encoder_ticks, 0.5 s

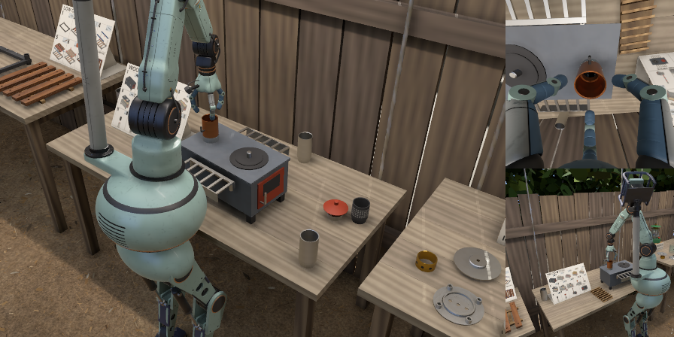R joints -19 15 127 -3 33 -31, 350 122 978, 0 0 -100, 60 80 0, 76, tips 0 -46 146, 40 23 147, -39 23 146. Torso joints 310. Base. Camera -877 -1004 1902, 65 49 -58, 60 -80 0
1830,2216,3497,2010,2424,1690,76,0,-46,146,40,23,147,-39,23,146,310,0,0,2048

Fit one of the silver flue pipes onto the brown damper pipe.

1931,2147,3557,2028,2430,1567,84,0,-51,146,44,25,147,-43,25,146,310,0,0,2048
